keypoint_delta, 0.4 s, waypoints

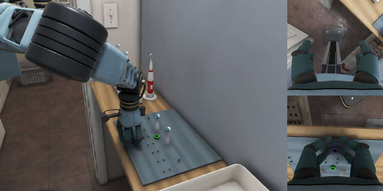R -41 471 541, -3 100 -2, -42 0 91, 17, tips 19 -15 131, 19 18 131, -19 17 131, -19 -18 131. L -348 217 786, 0 100 0, 83 0 -56, 112, tips 19 66 131, 19 -66 131, -19 -66 131, -19 66 131. Base. Camera 494, 1 48 88, 100 -2 0

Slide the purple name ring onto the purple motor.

R500501500493500515506499487t500510500i500493500m500500500r500501500 L500500500500500500500500500 B500500500
